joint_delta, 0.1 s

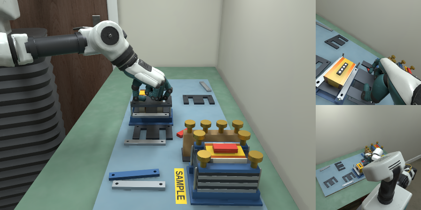R joints -6 57 103 41 -55 39, 450 -490 104, 5 13 -99, 94 -35 0, 20, tips 17 23 107, 18 70 108, 6 45 62, -10 43 56, -22 42 51. Torso joints 385. Base. Camera 263 -1130 398, 28 87 -41, 95 -31 -1

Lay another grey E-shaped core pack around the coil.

R484468470488535467485t501518493i502483492m500499501r500500500l500500500 B500500500
